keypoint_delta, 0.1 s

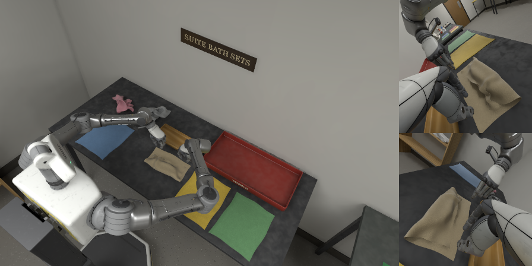R -17 1350 908, 0 100 0, -83 -1 56, 13, tips 15 30 134, 16 71 136, 7 47 80, -11 44 71. L -185 1348 1004, 0 100 0, -83 0 56, 13, tips 15 -30 134, 16 -71 135, 6 -47 80, -11 -43 71. Base. Camera 1433, 4 77 64, 100 -6 0

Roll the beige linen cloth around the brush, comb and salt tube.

R500500500496500502504500497t500500500i500500500m500500500r500500500 L501500501500500499500500499t500500500i500500500m500500500r500500500 B500500500
